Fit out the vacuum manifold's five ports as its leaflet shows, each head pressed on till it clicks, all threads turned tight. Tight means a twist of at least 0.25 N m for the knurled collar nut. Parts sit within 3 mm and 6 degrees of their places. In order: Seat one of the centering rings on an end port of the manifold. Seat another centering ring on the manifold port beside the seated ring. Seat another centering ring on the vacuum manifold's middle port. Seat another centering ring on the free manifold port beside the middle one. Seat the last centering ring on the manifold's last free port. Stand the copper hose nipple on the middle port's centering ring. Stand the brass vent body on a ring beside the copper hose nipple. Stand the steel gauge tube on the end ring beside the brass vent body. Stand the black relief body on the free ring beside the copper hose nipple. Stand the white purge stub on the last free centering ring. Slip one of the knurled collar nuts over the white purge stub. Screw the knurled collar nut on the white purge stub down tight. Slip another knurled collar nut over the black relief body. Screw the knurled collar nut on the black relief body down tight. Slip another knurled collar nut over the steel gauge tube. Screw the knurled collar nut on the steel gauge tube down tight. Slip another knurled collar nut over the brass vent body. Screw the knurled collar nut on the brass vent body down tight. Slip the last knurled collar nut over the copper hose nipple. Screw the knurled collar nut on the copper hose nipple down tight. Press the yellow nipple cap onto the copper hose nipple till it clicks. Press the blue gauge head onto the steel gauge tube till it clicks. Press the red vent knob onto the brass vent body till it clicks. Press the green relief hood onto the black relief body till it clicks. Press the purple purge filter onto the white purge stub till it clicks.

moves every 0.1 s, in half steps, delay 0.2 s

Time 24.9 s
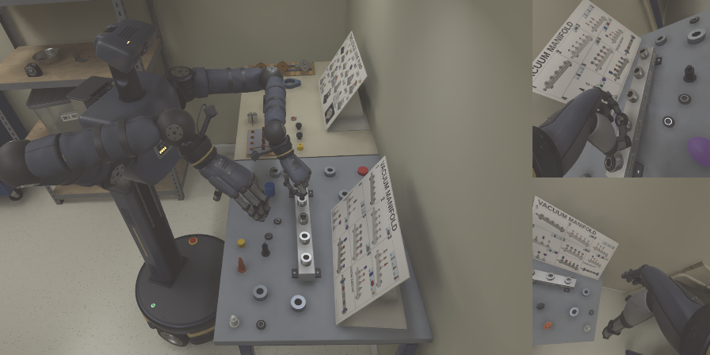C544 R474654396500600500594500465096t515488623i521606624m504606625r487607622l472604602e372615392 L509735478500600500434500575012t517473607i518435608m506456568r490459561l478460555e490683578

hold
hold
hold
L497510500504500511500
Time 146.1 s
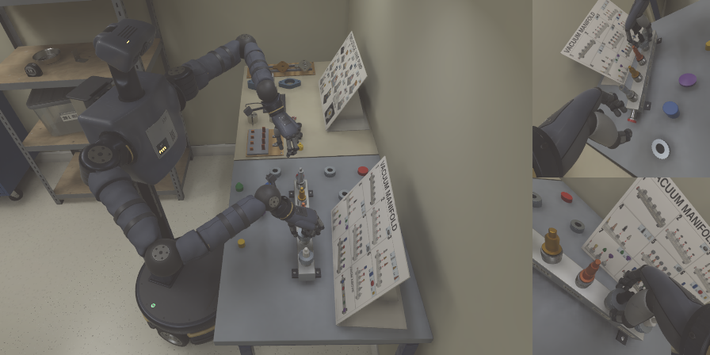C544 R512739439500600500600500507038t515519624i524572626m506572625r490543556l478542551e421698392 L501724522500600500436500577032t515477624i524430626m507430625r490460566l478461560e466669618

R500500500500528500500
R500500500500518500500
hold
hold
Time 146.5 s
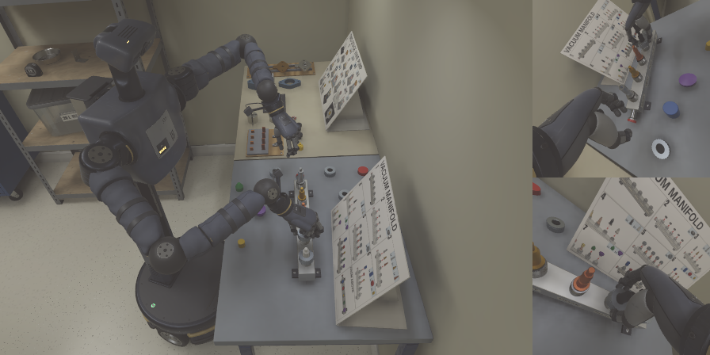C544 R512739439501600500599499485038t514519624i524572626m506572625r490543556l478542551e423698393 L501724522500600500436500577032t515477624i524430626m507430625r490460566l478461560e466669618

Rt502514498i499493499m500494499
Rt500505500i500498500m500498500
Rt500499500i500501500m500501500
Rt500498500i500502500m500502500
Rt500497500i500503500m500503500
Rt500496500i500504500m500504500
Rt500489500i500512500m500511500r500498504l500498504
Rt501489500i500514500m500513500r500499503l500499503
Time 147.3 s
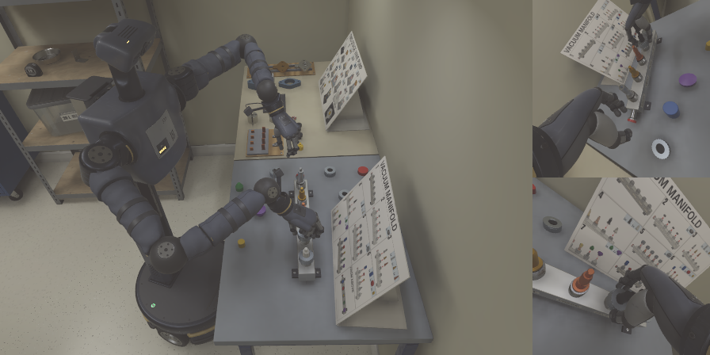C544 R512739439500600500599500484043t514516625i524574626m506575626r490543556l478542551e423698394 L501724521500600500436500577032t515477624i524430626m507430625r490460566l478461560e466669618

Rr500498507l501498506
hold
R502500497501500498500r500500504l500500503
R515498484504500488500r500500502l500500502
